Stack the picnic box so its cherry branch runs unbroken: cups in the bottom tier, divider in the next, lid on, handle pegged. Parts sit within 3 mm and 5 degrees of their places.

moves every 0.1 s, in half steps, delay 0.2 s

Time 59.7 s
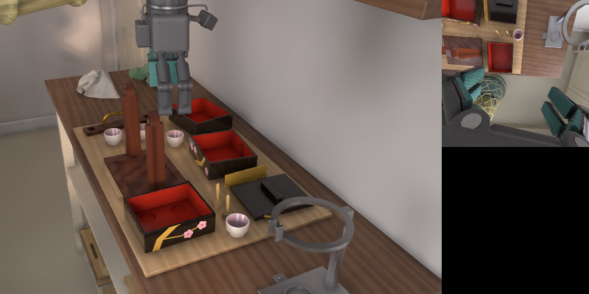C529 R482579428499600500524500403112e401535340

hold
B505500500
B518500500
R503502502 B531500500
B535500500
B529500500
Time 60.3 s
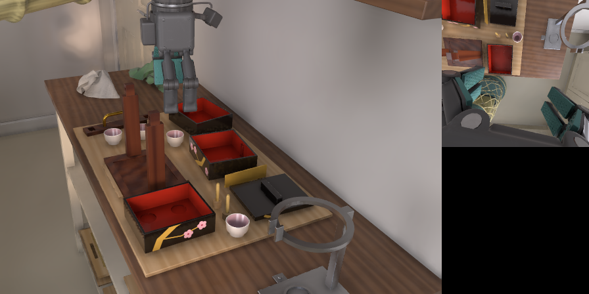C529 R486578429500600500524500403112e405535341

B515500500
hold
hold
hold
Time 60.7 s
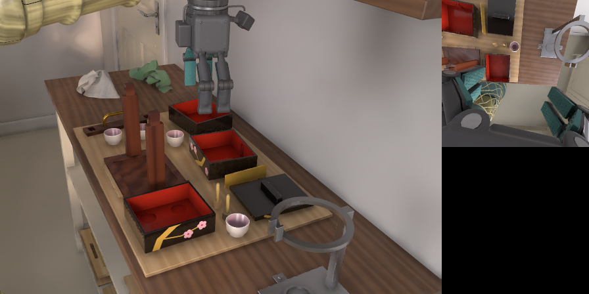C529 R497579432499600500524500403112e416535343

hold
hold
hold
hold
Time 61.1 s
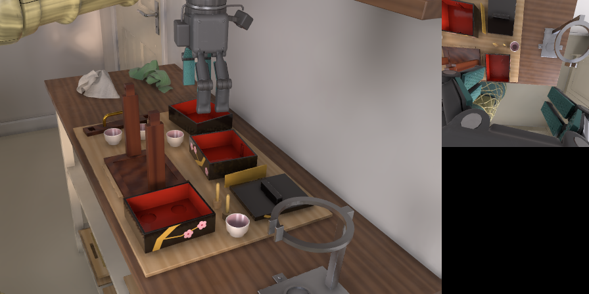C529 R496579432499600500524500403112e416535343

hold
hold
R494516501500498500493
R489536502500496500460
R481562500500494500460
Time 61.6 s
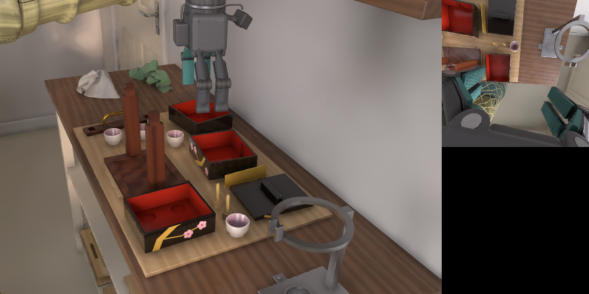C529 R496579432499600500524500403112e416535343

R475584498500490500460e506528468
R471598498500488500463e511536464
R472604499500488500500e511536467
R469606500500488500500e509534470
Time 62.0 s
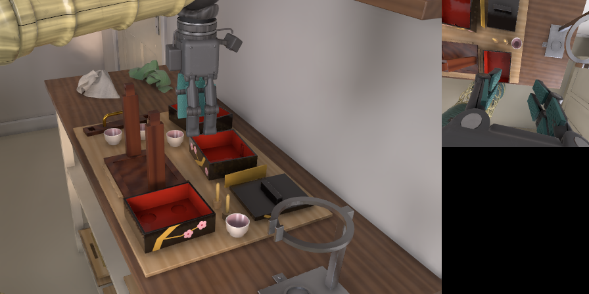C529 R492592432500600499529500404055e416538339

R469604500500488500500e510534473
R469604500502488501500e512534477
R469602500502490501500e515532481
R472594499500490500500e515530484
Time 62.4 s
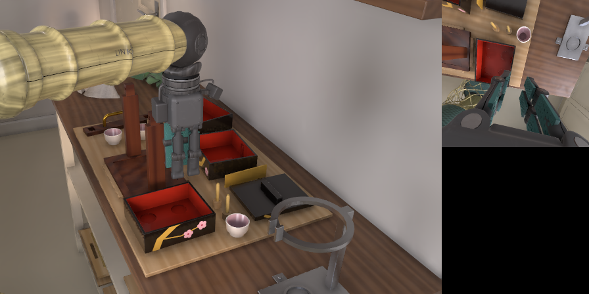C529 R486615431500600499538499407030e418546333

R476580501500490500500e515526488
R483554501500494500500e510518492
R491532499500496500500
R496514500
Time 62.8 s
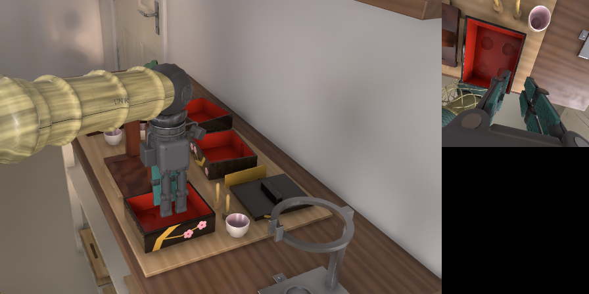C529 R479637431500600499545500411030e422553329

hold
R499500502
hold
hold
hold
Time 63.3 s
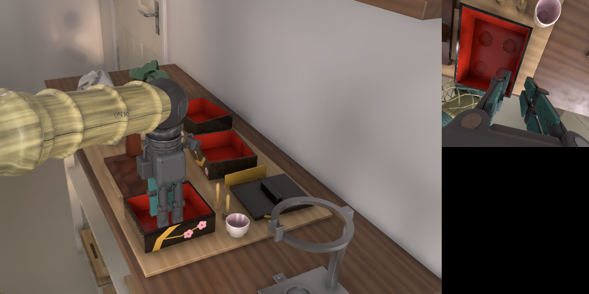C529 R478640431500600500546500411030e423554329

R499518502
R499538502
R501548503502500501500
R499548502e516518501
R500540500e514518500
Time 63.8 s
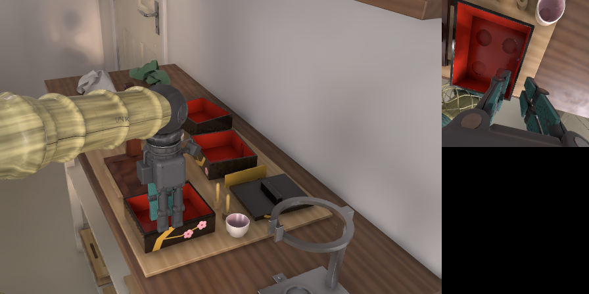C529 R478644431500600499546500411030e424554329

R500530500500500500470e511512502
R499518502
hold
hold
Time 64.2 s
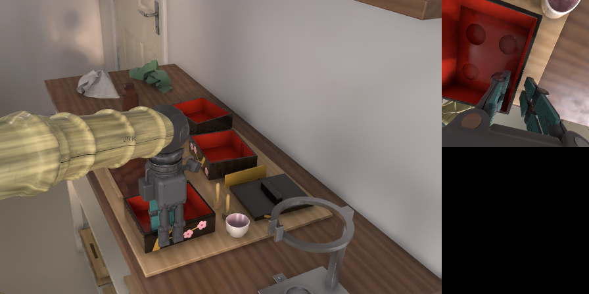C529 R478654431499600500546501411016e427558330

R500496500
R500480500
R501458503500504500500
R501430510500516500500e481474504
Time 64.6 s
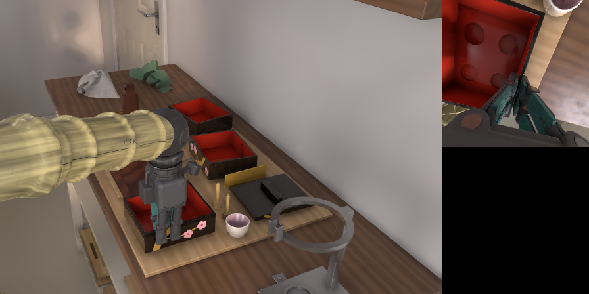C529 R478654431499600500546501411004e427558330

R502408515500528500500e476464511
R506392525500544500500e473448523
R506386535500560500500e474436538
R504388543500566500500e472430548
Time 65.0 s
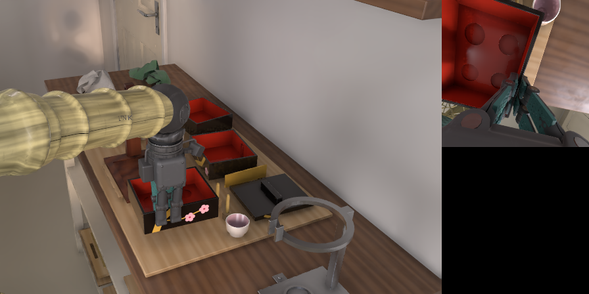C529 R479637433499600500532500405004e421549333

R501390548500566500500e469428553
R490394553502562501500e467430560
R481400564503558499500e464432565
R466412576501552498500e462434571
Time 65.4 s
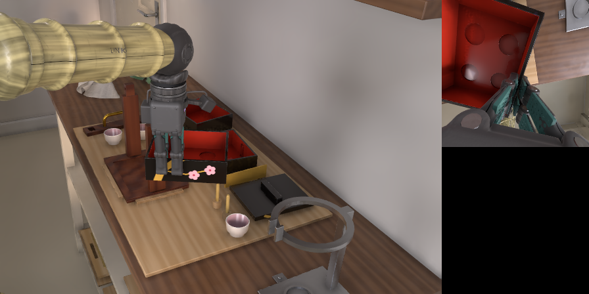C529 R480613443499600500483500401004e415533345

R453424586500548500500e462436575
R441446590500544500500e461440577
R433464595501540498500e461444577
R427482596501538498500e463452576
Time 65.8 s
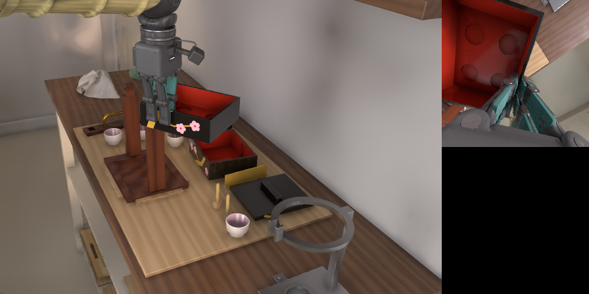C529 R473596457499600500450500413004e409522357

R425494597502536501500e486472562
R423502596502534501500e493482560
R425508592503532499500e505490555
R427516586503530499500e502488556
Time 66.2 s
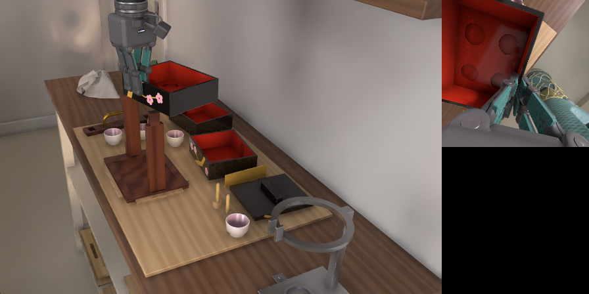C529 R456591480500600500425500434004e402511377

R437522574503528499500e489482559
R457522553502520501500
R475516529502510501500
R491508511
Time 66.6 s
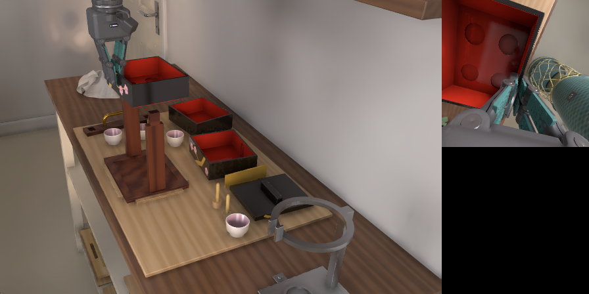C529 R441595498500600500412500453004e400508390

hold
hold
R499500502
hold
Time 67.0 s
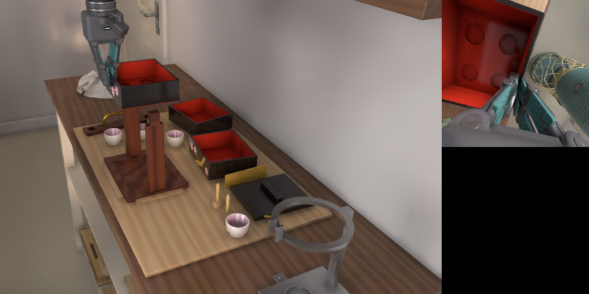C529 R439597500500600501411500455004e400507391

R500498500499502497500
hold
hold
R501504498
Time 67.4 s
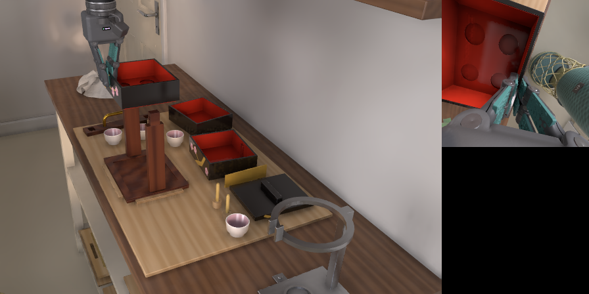C529 R439597500501600500410501456004e399507391

R502514497501500498500
R501530498e509504501
R498548499e515508507
R500570500e518508516
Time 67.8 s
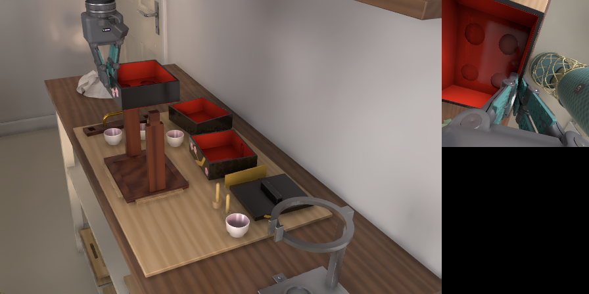C529 R440598500501600501410501456004e399507391

R500586500e523510524
R500592500e525510528
R500592500e525512532
R500590500e525512535
